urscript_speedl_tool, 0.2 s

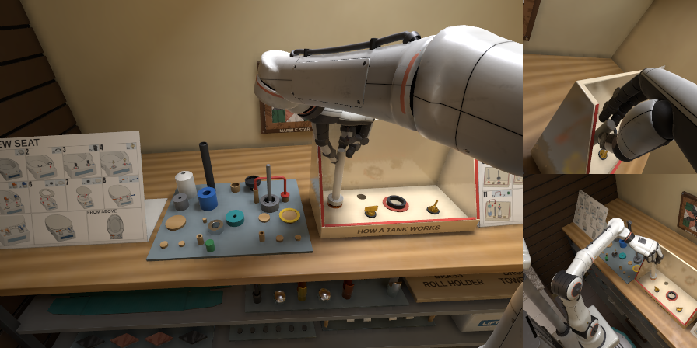R 182 328 588, 20 97 14, 84 -24 49, 17, tips 20 48 176, 34 85 178, 9 87 179, -14 61 79, -31 60 72. Base. Camera 531, -3 54 84, 100 5 0

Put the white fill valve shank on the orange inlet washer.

speedl(in_tool([-0.008, 0.001, 0.003, 0.39, 0.24, -0.42]), a=5)
rq_move(215)
set_thumb([0.000, -0.007, 0.000])
set_index([0.000, 0.011, 0.004])
set_middle([0.004, 0.007, 0.003])
set_ring([0.000, 0.000, 0.000])
set_little([0.000, 0.000, 0.000])
set_base([0.000, 0.000, 0.00])
